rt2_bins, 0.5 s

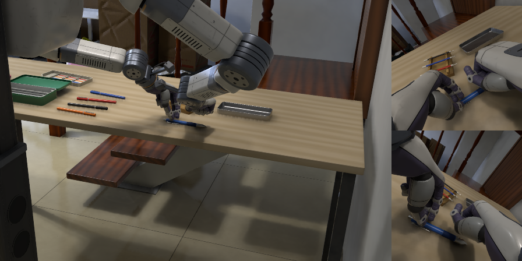R 528 -280 24, 32 13 -94, 95 -9 31, 0, tips 42 82 86, 20 43 64, 5 40 64, -10 38 59, -21 38 54. L 527 -206 26, -5 -29 -96, -99 17 0, 3, tips 15 -38 124, 24 -56 125, 6 -56 125, -10 -40 65, -22 -39 59. Base. Camera -862 -676 603, 88 25 -39, 29 -96 4

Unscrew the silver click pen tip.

0 128 128 128 128 128 128 255 128 128 128 128 128 128 128 128 128 128 128 128 128 128 128 128 128 125 128 128 128 245 128 128 128 128 128 128 128 128 128 128 128 128 128 128 128 128 128 128
